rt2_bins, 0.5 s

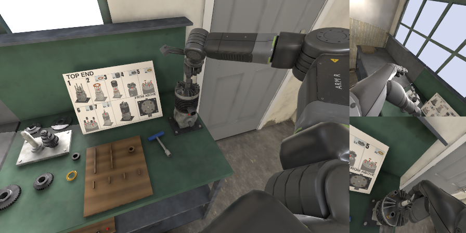R 532 -430 1070, 0 0 -100, 81 -59 0, 15, tips 15 26 124, 15 67 125, 6 44 75, -10 40 66, -22 39 60. L 281 351 1432, 71 -55 -43, -63 -78 -3, 96, tips 15 12 123, 21 -106 124, 4 -106 125, -13 -107 122, -28 -104 102. Base. Head -34 45. Camera 58 -45 1470, 58 -39 -71, -55 -83 0

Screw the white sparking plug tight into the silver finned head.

0 128 128 123 127 128 170 215 128 128 128 128 128 128 128 128 128 128 128 128 128 128 128 128 128 128 128 128 128 0 128 128 128 128 128 128 128 128 128 128 128 128 128 128 128 128 128 128 128 128
